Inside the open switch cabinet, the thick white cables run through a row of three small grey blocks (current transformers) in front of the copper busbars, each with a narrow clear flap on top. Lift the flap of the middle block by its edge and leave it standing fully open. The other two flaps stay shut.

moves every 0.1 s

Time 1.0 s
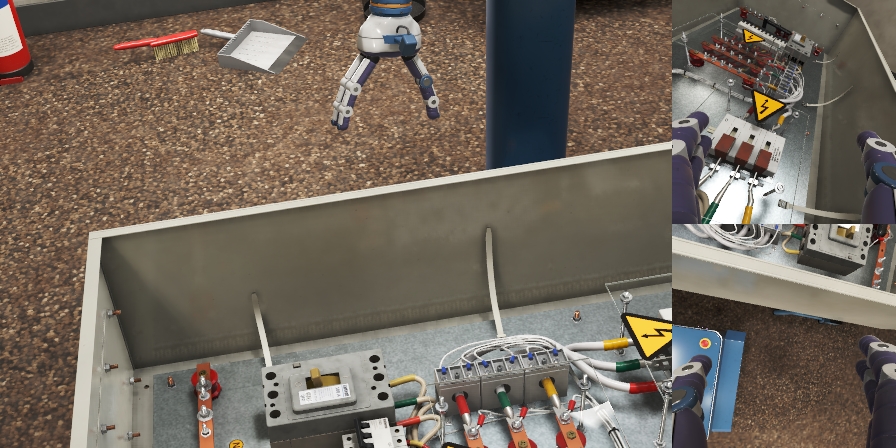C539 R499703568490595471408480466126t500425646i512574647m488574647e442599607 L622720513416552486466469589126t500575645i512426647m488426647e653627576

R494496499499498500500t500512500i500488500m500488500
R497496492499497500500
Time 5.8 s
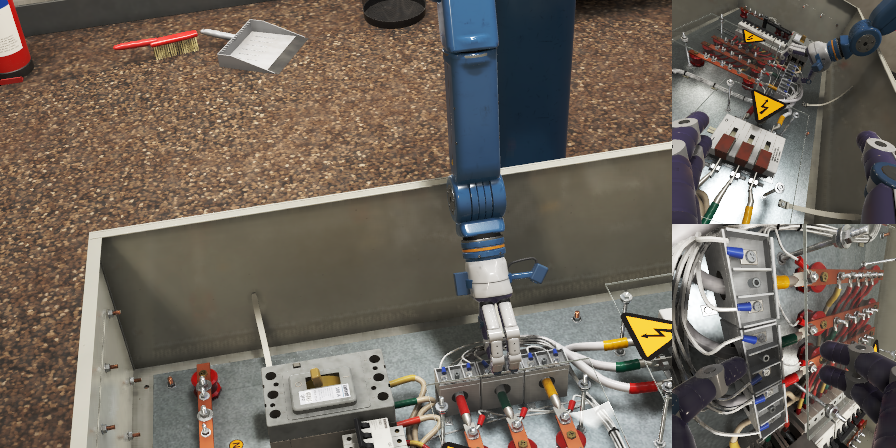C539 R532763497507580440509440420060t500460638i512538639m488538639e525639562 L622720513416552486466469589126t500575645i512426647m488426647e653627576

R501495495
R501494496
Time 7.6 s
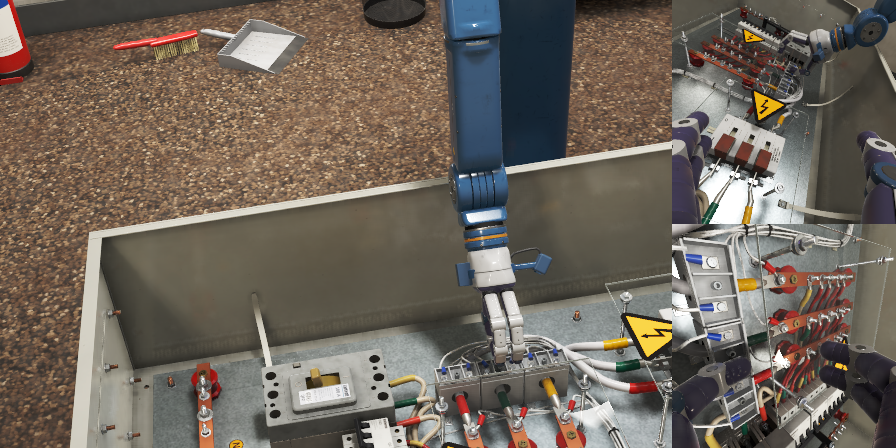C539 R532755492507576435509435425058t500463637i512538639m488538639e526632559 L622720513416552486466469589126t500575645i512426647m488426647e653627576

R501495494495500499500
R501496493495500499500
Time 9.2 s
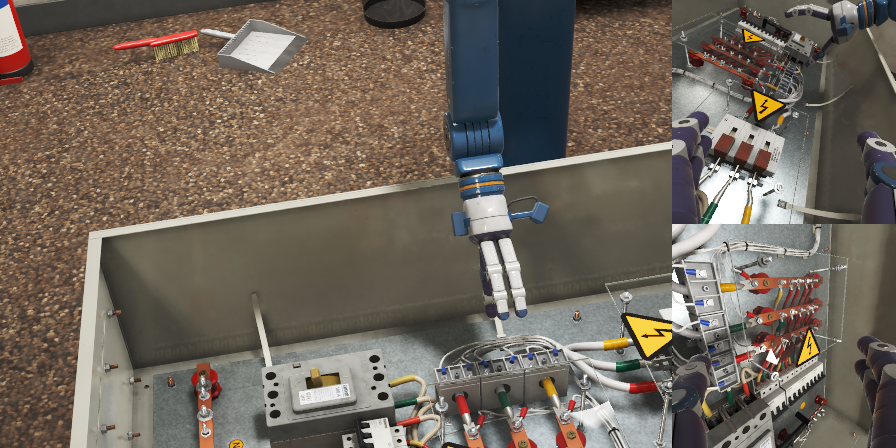C539 R532733496508573432508432427126t500424646i512573647m488573647e525609554 L622720513416552486466469589126t500575645i512426647m488426647e653627576

R499453505i500501500m500501500
R499459505501500501500
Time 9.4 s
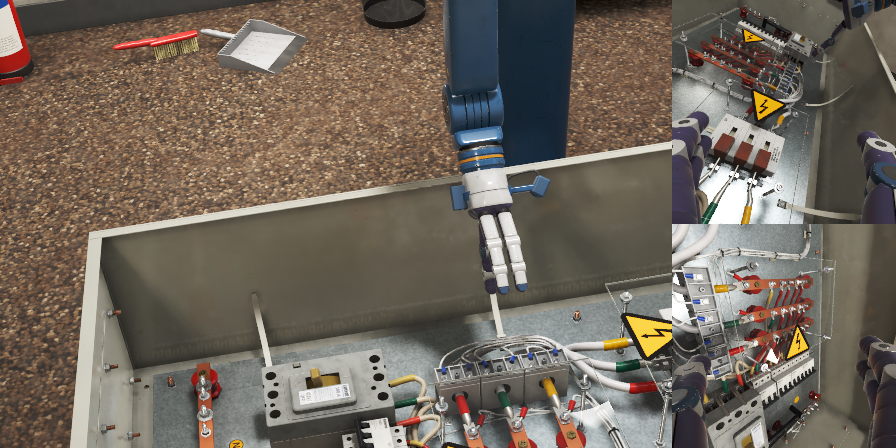C539 R532723497508574433508432427126t500424646i512574646m488574646e525599554 L622720513416552486466469589126t500575645i512426647m488426647e653627576

R499468504
R499476503501500500500
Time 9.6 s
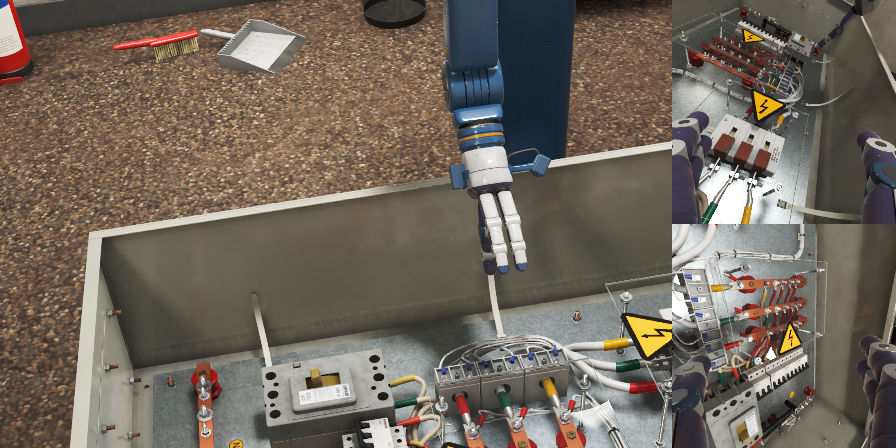C539 R531716498507574433509433426126t500424646i512574646m488574646e524592555 L622720513416552486466469589126t500575645i512426647m488426647e653627576

R499487502
hold
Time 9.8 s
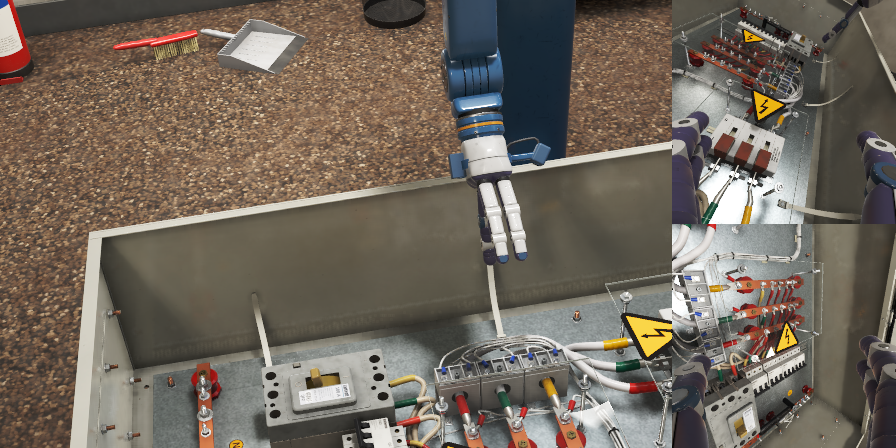C539 R531713498508575434508433426126t500424646i512574646m488574646e524589555 L622720513416552486466469589126t500575645i512426647m488426647e653627576

R500499502 L497499511
hold
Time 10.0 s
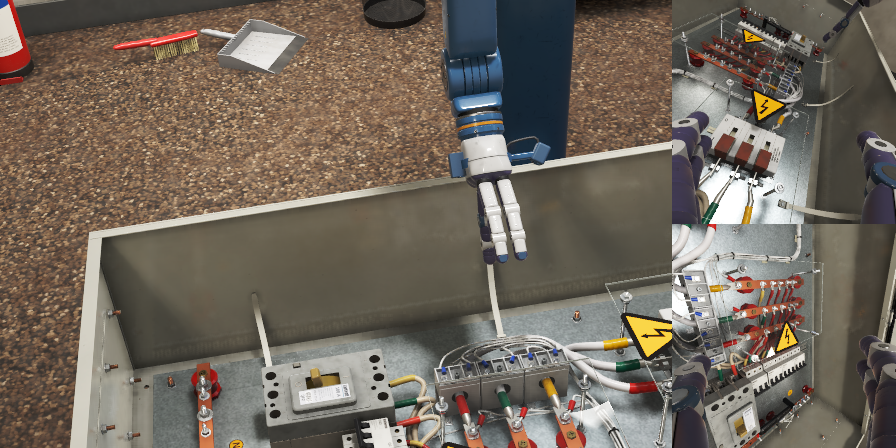C539 R531713498508575434508434426126t500424646i512574646m488574646e524588555 L622720513416552486466469589126t500575645i512426647m488426647e653627576

hold
hold
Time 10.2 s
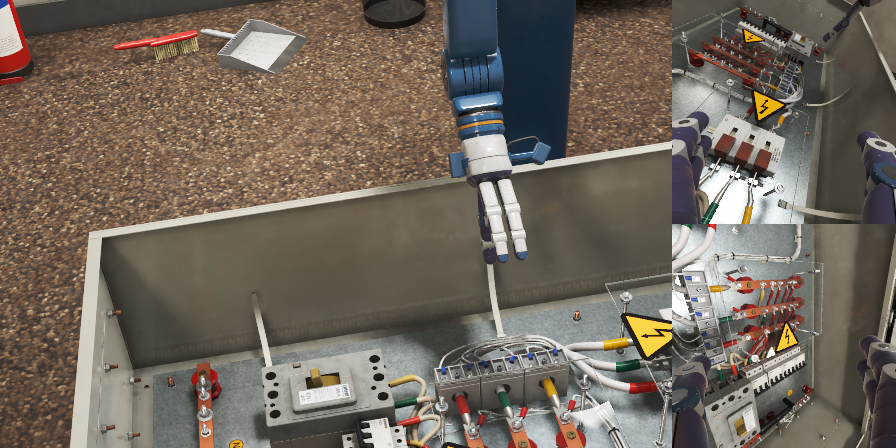C539 R531713498508575434508434426126t500424646i512574646m488574646e524588555 L622720513416552486466469589126t500575645i512426647m488426647e653627576

hold
hold
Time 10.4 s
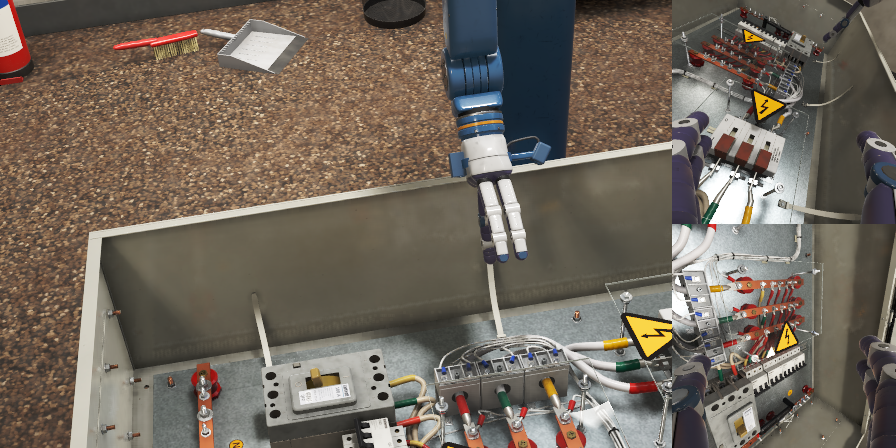C539 R531713498508575434508434426126t500424646i512574646m488574646e524588555 L622720513416552486466469589126t500575645i512426647m488426647e653627576

hold
hold
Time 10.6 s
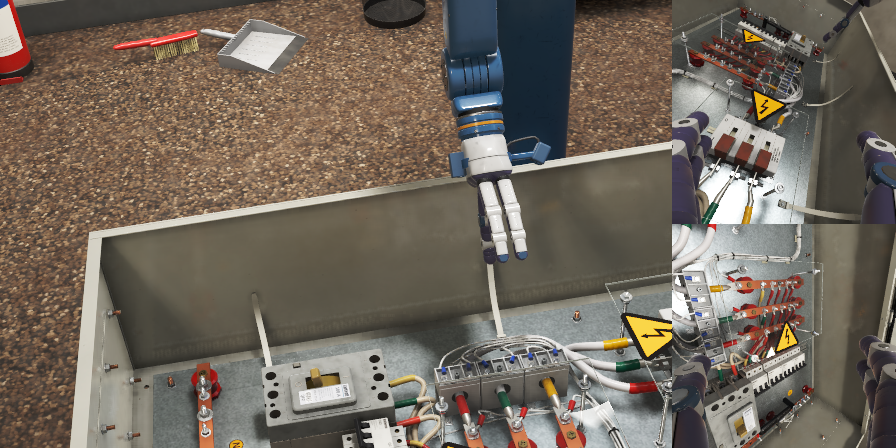C539 R531713498508575434508434426126t500424646i512574646m488574646e524588555 L622720513416552486466469589126t500575645i512426647m488426647e653627576

done
